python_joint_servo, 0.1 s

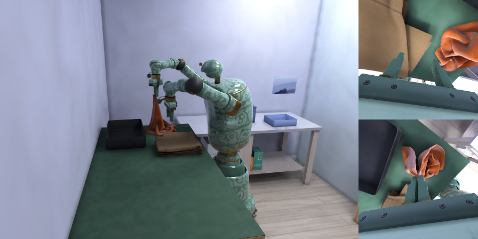R joints 149 31 -120 89 -86 107 -122, 524 -182 277, -2 0 -100, -71 -71 1, 3. L joints 135 23 -110 108 -85 81 -117, 455 40 170, -1 -13 -99, 17 -98 13, 61. Torso joints 213. Base. Camera 689 1661 677, -17 -94 -30, -98 18 1
right.servo_j([2.599, 0.537, -2.095, 1.562, -1.505, 1.876, -2.124])
right.gripper.move(0.003)
left.servo_j([2.355, 0.395, -1.919, 1.885, -1.483, 1.411, -2.043])
left.gripper.move(0.061)
torso.move(0.213)
base.move(0.000, 0.000, 0.000)

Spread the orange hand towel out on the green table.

right.servo_j([2.600, 0.543, -2.095, 1.570, -1.505, 1.874, -2.116])
left.servo_j([2.358, 0.392, -1.920, 1.885, -1.486, 1.411, -2.040])
